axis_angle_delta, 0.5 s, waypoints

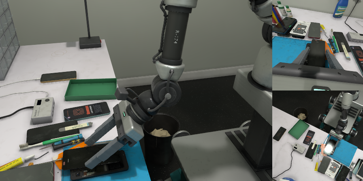R 594 50 40, 75 -2 -66, -2 -100 0, 73. Camera 571 559 555, -17 -83 -54, -98 21 0

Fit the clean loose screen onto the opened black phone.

position: -1.8 2.2 -1.0; rotation: -0.02 0.00 1.00 3.6; gripper: 7.0
